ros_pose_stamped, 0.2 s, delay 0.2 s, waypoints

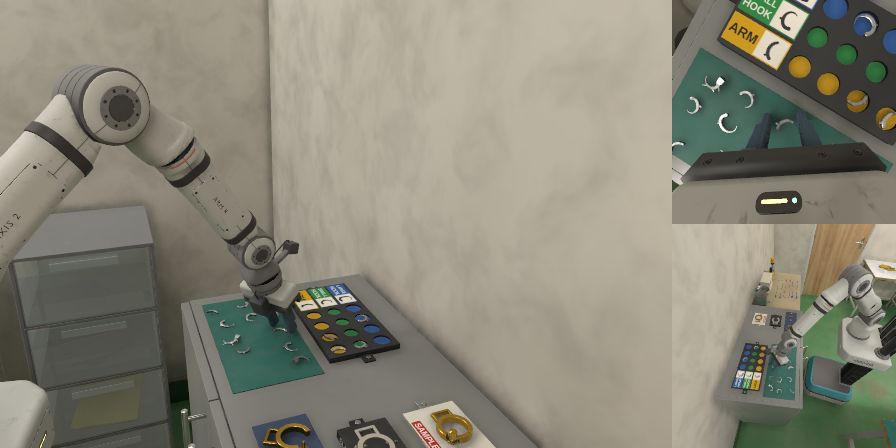R 553 408 17, 27 30 -92, 72 -69 -1, 37. Base. Camera 449 -590 599, 20 92 -34, 98 -20 2
pose: {position: {x: 0.5531, y: 0.4084, z: 0.0172}, orientation: {x: -0.901, y: -0.383, z: -0.188, w: 0.084}}
gripper: {position: 0.0366}
base: {forward: 0.0000, left: 0.0000, turn_left: 0.000}

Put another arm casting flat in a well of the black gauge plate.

pose: {position: {x: 0.5533, y: 0.4082, z: 0.0131}, orientation: {x: -0.899, y: -0.388, z: -0.186, w: 0.083}}
base: {forward: -0.0004, left: 0.0000, turn_left: 0.000}
